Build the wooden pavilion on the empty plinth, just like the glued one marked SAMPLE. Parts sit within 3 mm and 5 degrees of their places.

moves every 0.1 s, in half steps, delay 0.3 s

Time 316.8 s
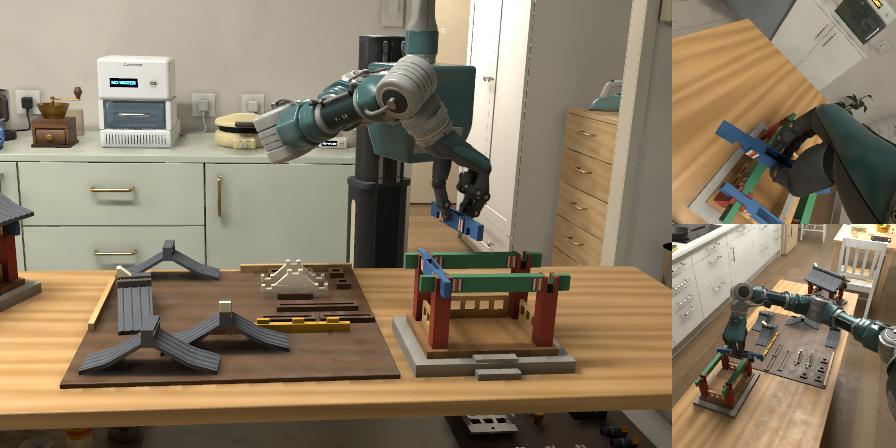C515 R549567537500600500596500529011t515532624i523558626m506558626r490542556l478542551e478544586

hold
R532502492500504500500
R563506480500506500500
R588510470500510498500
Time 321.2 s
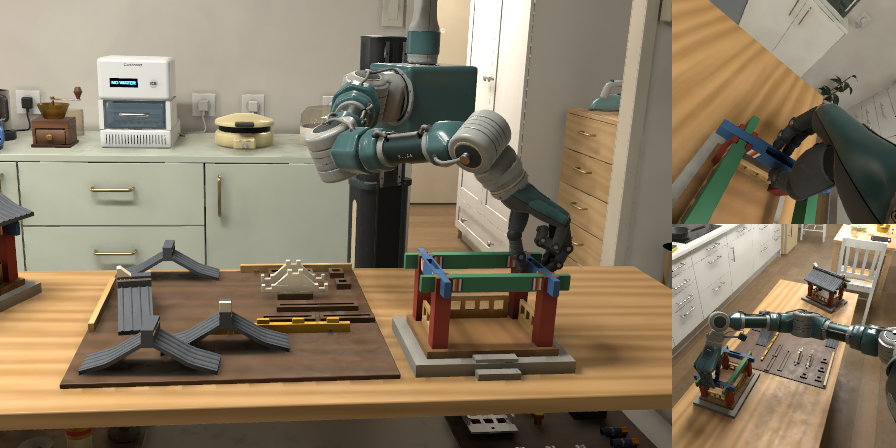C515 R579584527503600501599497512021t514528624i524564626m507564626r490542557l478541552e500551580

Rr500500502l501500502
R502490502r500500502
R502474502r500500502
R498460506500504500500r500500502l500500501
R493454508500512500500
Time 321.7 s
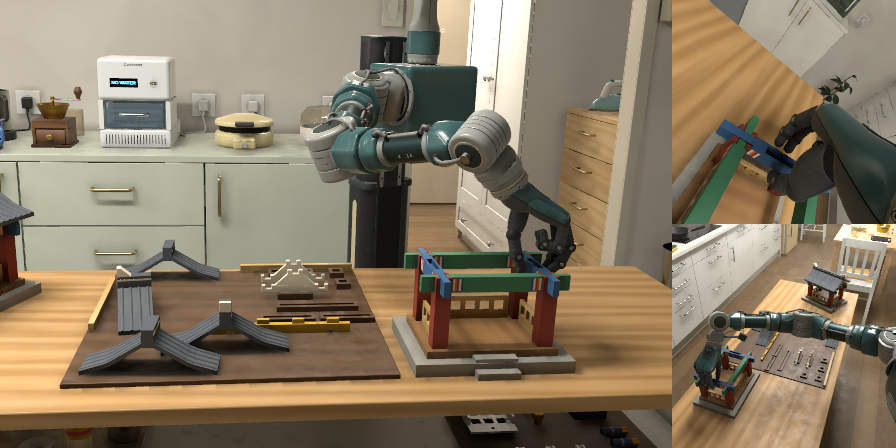C515 R579584527503600501599497512029t515525624i524569625m507569625r490540563l478540558e500551580

R487456511500522502500
R483464515498528504500
R481472517498528504500
R477478519500526502500
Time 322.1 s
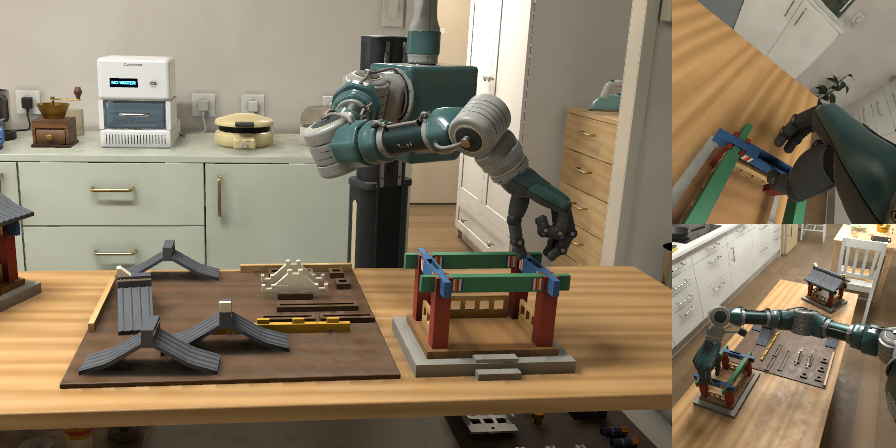C515 R578577527503600501600497509029t515525624i524569625m507569625r490540566l478539559e499548580

R477482519500524502500
R477484517498520502500
R483488515500512502500
R491494509500506500500
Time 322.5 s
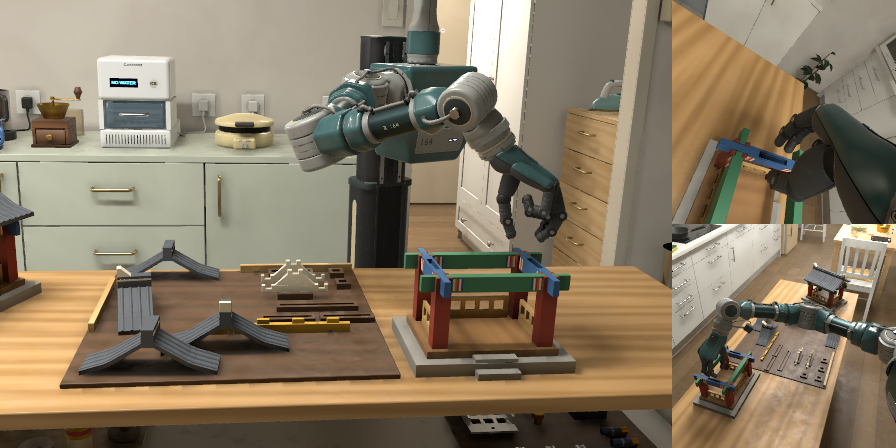C515 R574571529501600500600499491029t515525624i524569625m507569625r490540566l478539560e490546582

R498500504500502500500
hold
hold
R502498504
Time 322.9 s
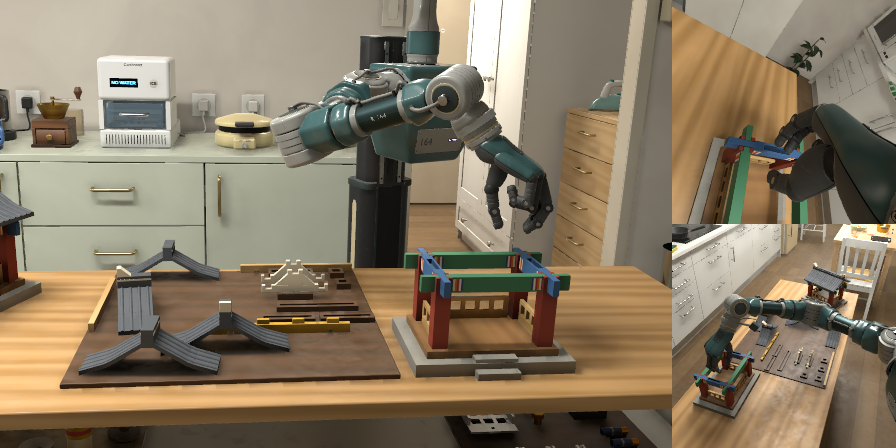C515 R570569532500600500598500479029t515525624i524569625m507569625r490540566l478539560e485545583

hold
hold
R500498504
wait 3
B496498496
B486492485
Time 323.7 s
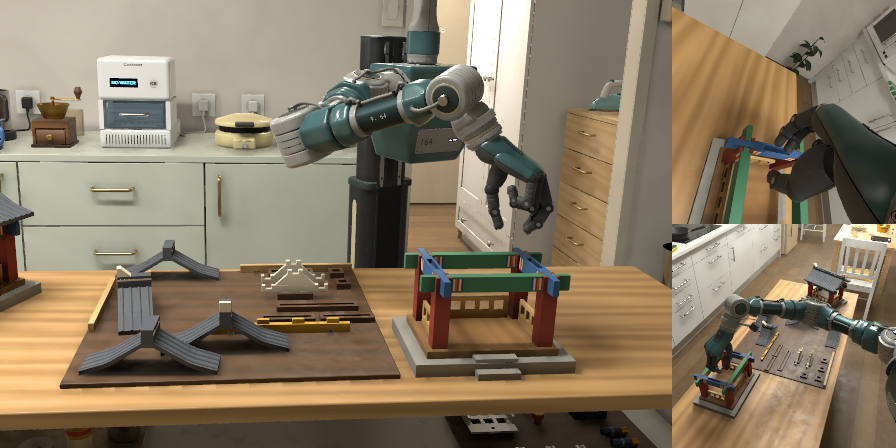C515 R570569532500600500598500479029t515525624i524569625m507569625r490540566l478539560e485545583

B472484469
B460477455
B453473447
B452473447
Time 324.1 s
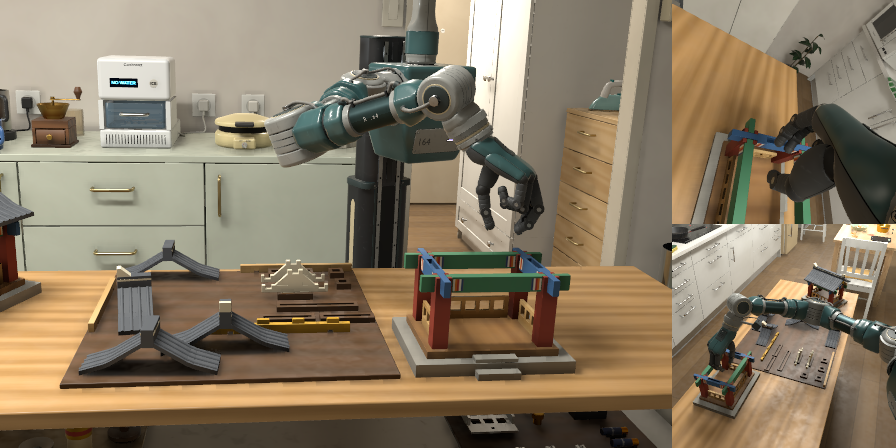C515 R564569533500600500597500476029t515525624i524569625m507569625r490540566l478539560e481545585

B458477454
B469483466
B484492482
hold
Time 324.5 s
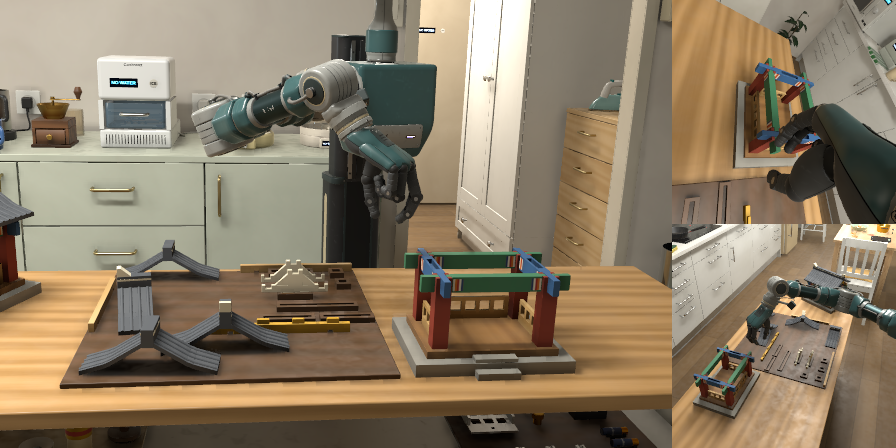C515 R517569544501600500592499462029t515525624i524569625m507569625r490540566l478539560e446545606

hold
hold
hold
hold
